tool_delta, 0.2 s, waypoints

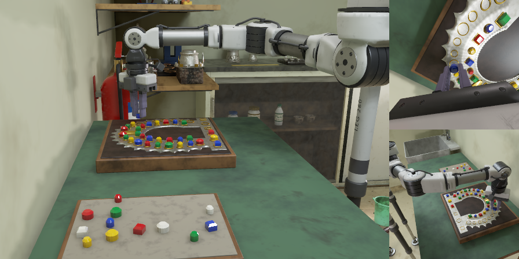R -169 286 1172, 1 100 1, 83 0 -55, 19. Base. Camera 364, 0 28 96, 100 -1 0

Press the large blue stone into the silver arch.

R499500501500500500481 B500500500
